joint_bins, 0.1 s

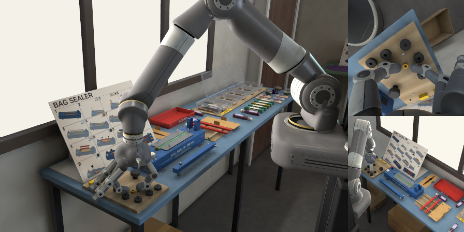R joints -13 44 9 103 -20 37 -17, 574 197 9, 2 2 -100, 80 60 3, 21, tips 0 -23 158, 30 124 157, 0 21 160, -30 125 157. Torso joints 770. Base. Camera 196 1032 595, 27 -90 -34, -96 -29 3

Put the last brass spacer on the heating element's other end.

128 128 128 128 128 128 128 19 128 129 128 128 128 128 128 127 128 128 128 128 128 128 128 128
